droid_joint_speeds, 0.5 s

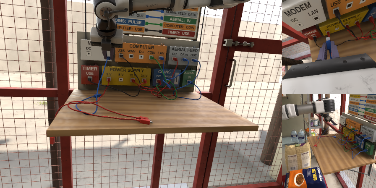R joints 49 98 -100 104 -130 86 102, 856 -84 183, 53 -47 -70, -67 -74 0, 14. Torso joints 684. Base. Camera 254 361 231, 65 -71 -26, -72 -69 7

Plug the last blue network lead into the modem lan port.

[-0.04, -0.03, 0.00, -0.33, -0.04, -0.34, -0.37, 1.00, 0.000, 0.000, 0.000, 0.000]
